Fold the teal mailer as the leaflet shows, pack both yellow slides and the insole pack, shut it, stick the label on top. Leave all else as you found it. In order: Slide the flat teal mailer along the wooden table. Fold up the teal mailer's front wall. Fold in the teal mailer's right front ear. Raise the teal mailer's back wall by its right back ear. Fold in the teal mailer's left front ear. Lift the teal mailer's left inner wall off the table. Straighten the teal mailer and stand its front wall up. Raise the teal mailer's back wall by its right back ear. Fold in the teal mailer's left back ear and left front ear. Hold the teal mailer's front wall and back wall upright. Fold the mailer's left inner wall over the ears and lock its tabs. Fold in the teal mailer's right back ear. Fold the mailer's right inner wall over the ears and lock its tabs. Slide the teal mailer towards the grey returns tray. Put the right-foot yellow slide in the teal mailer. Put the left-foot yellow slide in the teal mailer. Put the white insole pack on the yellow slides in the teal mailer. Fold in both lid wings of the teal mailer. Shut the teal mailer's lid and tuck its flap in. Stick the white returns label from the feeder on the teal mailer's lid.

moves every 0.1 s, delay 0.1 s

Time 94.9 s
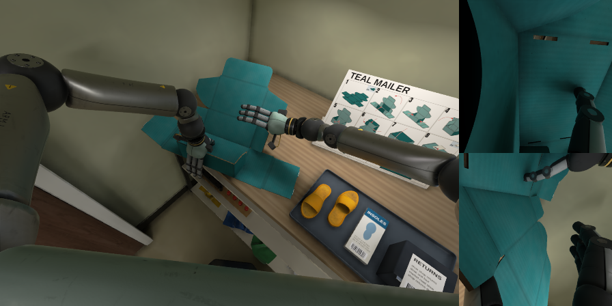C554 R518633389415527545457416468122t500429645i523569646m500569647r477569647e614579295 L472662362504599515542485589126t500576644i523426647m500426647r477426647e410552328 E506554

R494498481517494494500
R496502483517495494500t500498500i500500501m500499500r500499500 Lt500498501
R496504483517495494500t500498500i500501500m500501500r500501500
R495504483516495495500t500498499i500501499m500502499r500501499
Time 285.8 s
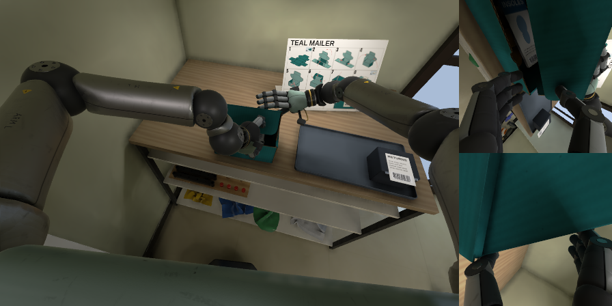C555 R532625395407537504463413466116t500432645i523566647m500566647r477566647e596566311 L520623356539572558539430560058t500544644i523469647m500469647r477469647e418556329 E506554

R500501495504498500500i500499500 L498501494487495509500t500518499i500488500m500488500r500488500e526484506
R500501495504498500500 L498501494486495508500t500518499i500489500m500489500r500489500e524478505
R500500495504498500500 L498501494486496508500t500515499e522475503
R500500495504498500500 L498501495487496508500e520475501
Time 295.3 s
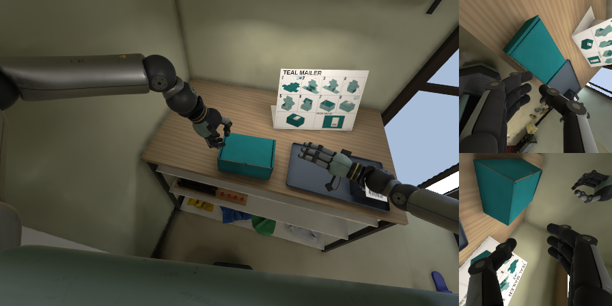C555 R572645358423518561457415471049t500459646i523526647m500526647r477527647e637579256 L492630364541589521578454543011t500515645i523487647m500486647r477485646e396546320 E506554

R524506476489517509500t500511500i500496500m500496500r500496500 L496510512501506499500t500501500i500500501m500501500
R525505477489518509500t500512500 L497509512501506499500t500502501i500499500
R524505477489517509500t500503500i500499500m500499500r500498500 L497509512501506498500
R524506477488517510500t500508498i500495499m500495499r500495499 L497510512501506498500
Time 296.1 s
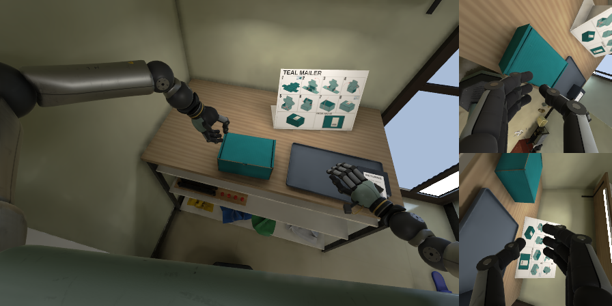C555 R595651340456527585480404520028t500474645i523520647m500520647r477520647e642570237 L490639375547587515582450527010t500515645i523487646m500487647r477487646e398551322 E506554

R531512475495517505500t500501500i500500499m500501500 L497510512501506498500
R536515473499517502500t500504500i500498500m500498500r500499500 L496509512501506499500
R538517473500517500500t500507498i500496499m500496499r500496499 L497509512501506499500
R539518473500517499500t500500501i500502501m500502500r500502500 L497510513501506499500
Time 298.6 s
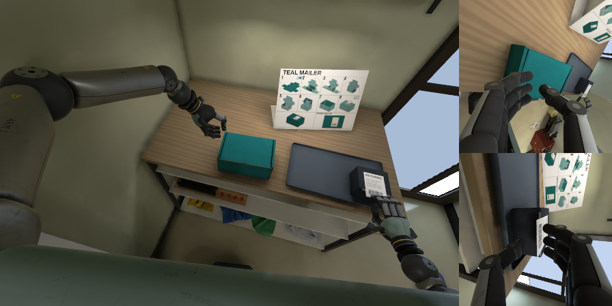C555 R640676324511530595503405530026t500477645i523521647m500521647r477521647e638584234 L488650389554584506584446508010t500515645i523487646m500487647r477487646e409557327 E506554

R502498509m500495500
R501498504t500505500i500495500m500495500r500494500
Rt500505500i500495500m500495500r500494500
Rt500505500i500495500m500495500r500494500
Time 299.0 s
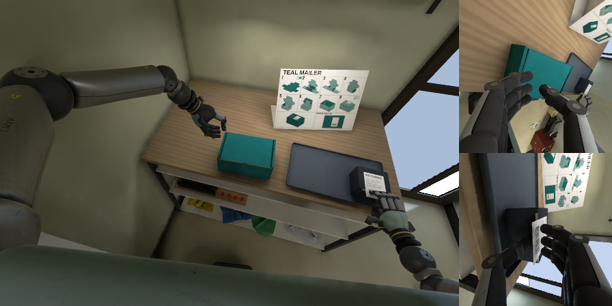C555 R641676328511531595504405530017t500482645i523516647m500516647r477515647e638584235 L488650389554584506584446508010t500515645i523487646m500487647r477487646e409557327 E506554

R499499499t500505500i500494500m500495500r500494500
Rt500505500i500494500m500494500r500494500
Rt500505500i500494500m500494500r500494500
Rt500505500i500494499m500494499
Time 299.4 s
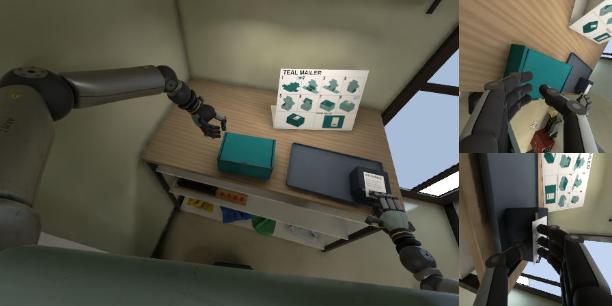C555 R641676328511531594504405530006t500487645i523510647m500511647r477508647e638584235 L488650389554584506584446508010t500515645i523487646m500487647r477487646e409557327 E506554

Rt500505500i500495500m500495500r500499499
Rt500505500i500499500m500499500
Rt500503498i500498499m500498499r500495498
Rt500507496i500495497m500495497r500492497
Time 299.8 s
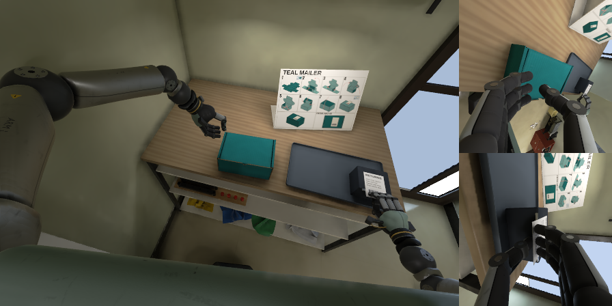C555 R641676328512531595503405530000t500490646i523507648m500507648r477508647e638584235 L488650389554584506584446508010t500515645i523487646m500487647r477487646e410557327 E506554

Rt500511494i500492496m500492496r500490497
R499498499t500512494
R498492497
R498484494
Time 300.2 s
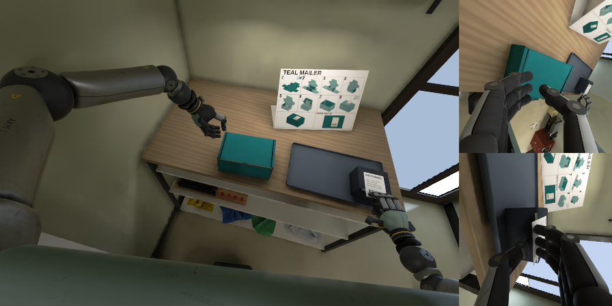C555 R641676328512530595503405530000t500490645i523506646m500506646r477506647e638584235 L488650389554584506584446508010t500515645i523487646m500487647r477487646e410557327 E506554

R496477490
R495471488i500497499m500492497r500495498
R494462492501495500500m500491496r500498499
R492457498501491500500r500498498
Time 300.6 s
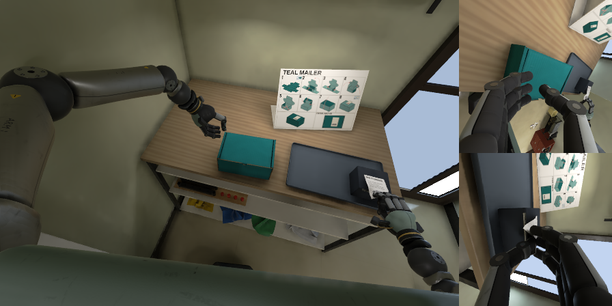C555 R640667325512531594503405531000t500494643i523500644m500507647r477499645e641575232 L488650389554584506584446508010t500515645i523487646m500487647r477487646e409557327 E506554

R485460506500489500500
R477469514499490500500
R467480522499492500500
R461490526498493500500
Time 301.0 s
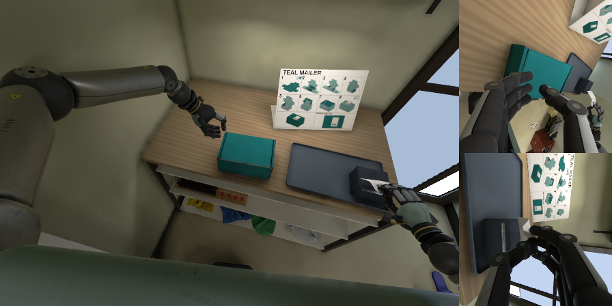C555 R634651328499531595499405531000t500494643i523500644m500507647r477498643e644561230 L488650390554584506584446508010t500515645i523487646m500487647r477487646e409557327 E506554

R457495528497494500500
R456496528497495500500
R456496529498495499500t500507497i500499500m500490496
R456495529498495499500
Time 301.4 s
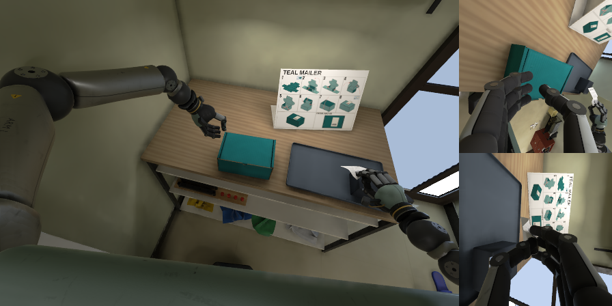C555 R616649340490535593496406535000t500494643i523500644m500507647r477497643e644563232 L488650389554584506584446508010t500515645i523487646m500487647r477487646e410557327 E506554

R456496528497495500500e496517519
R456496528497495500500e495517523
R456495529497495500500
R456496529497495499500
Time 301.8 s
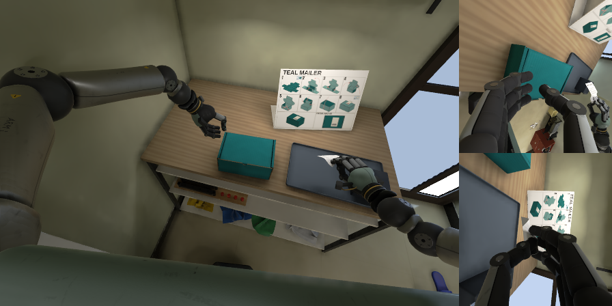C555 R597647353484538591493407537000t500494643i523499644m500507647r477497643e642570239 L488650389554584506584446508010t500515645i523487646m500487647r477487646e409557327 E506554

R455496529497494499500m500489495r500499501
R456497527497495500500
R455496525498497500500
R453497521
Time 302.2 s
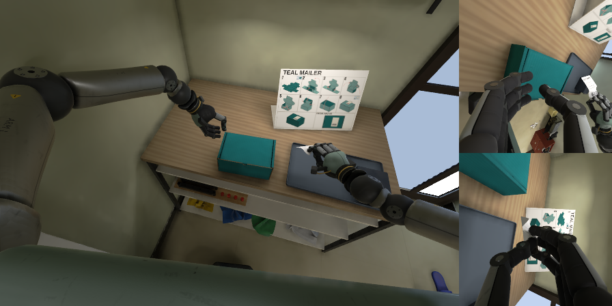C555 R578646365478542588489409540000t500494643i523499644m500507647r477497644e638579250 L488650389554584506584446508010t500515645i523487646m500487647r477487646e409557326 E506554

R450497516500504500500
R448498512501509500500e470535532
R447499510502512500500e462539533
R447499509503513500500e453542534
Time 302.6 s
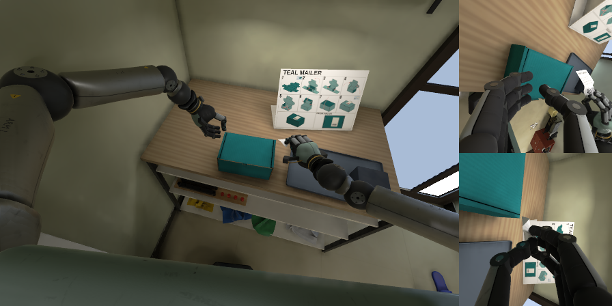C555 R557646373482542589492409541000t500494643i523499644m500507647r477497644e629592262 L488650389554584506584446508010t500515645i523487646m500487647r477487646e409557326 E506554

R447500507503513500500e445541534
R446499507502512500500i500499500m500488495e437537535
R447499508502512499500e430530536
R450500507503512499500e427522534
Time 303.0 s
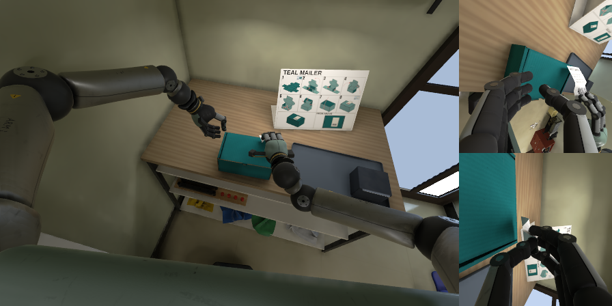C555 R535646377498539592500408539000t500494643i523499644m500507647r477497644e607608276 L488650389554584506584446508010t500515645i523487646m500487647r477487646e410557326 E506554

R469499503502508500500
R489498500
hold
hold
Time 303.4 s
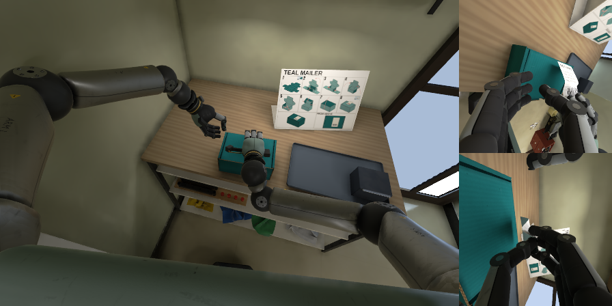C555 R522646379508538592503407537000t500494643i523499644m500507647r477497644e588614285 L488650389554584506584446508010t500515645i523487646m500487647r477487646e411557326 E506554

hold
Rt500507497m500487494r500499499
R500500499
R501500498
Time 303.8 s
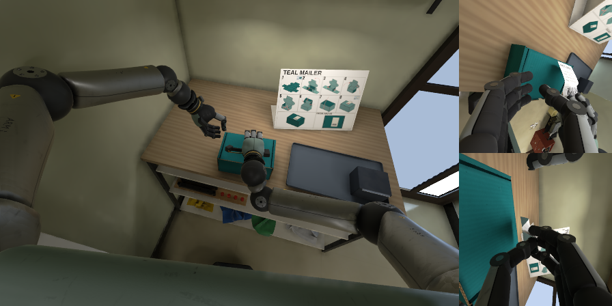C555 R521646379509537592504407537000t500494643i523499644m500507647r477497644e587614285 L488650389554584506584446508010t500515645i523487646m500487647r477487646e410557326 E506554

R502499498
hold
hold
hold
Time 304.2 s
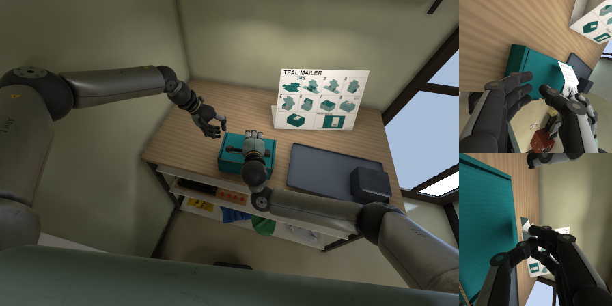C555 R522646379509537592504407537000t500494644i523499644m500507647r477496643e587614285 L488650389554584506584446508010t500515645i523487646m500487647r477487646e410557326 E506554

R498507493
R496515488
R496519486
R498519487t500506498 L503499498
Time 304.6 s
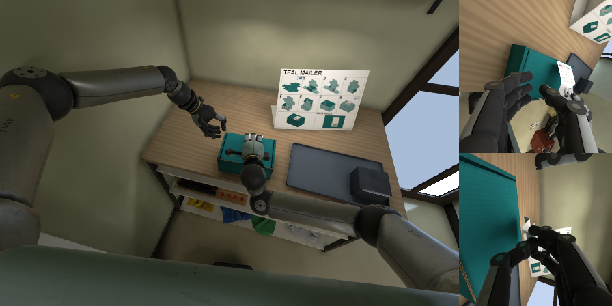C555 R521649377509537592504407537000t500494644i523499644m500507647r477496643e586616283 L488650389554584506584446508010t500515645i523487646m500487647r477487646e410557326 E506554

R500520488499501500500e497505495 L518504500500500502500
R501520490497500500500 L536509502499500504500
R502517493495500500500 L548511503499501505500
R503513495495500501500t500507497m500486493 L550512503500500505500
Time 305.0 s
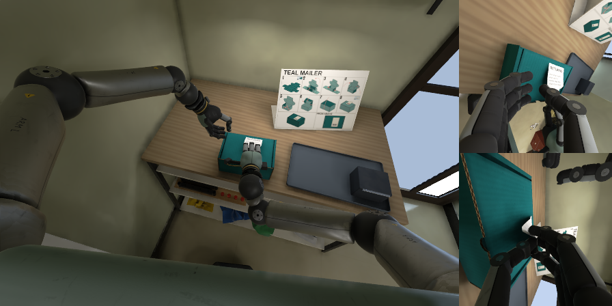C555 R521658373509539592503408539000t500493644i523499644m500506647r477496643e586618281 L496652390552585505585448508010t500515645i523487646m500487647r477487646e418558329 E506554

R501506496497500501500 L545513500500500504500
L536515496500500503500
L526516494
L519518493
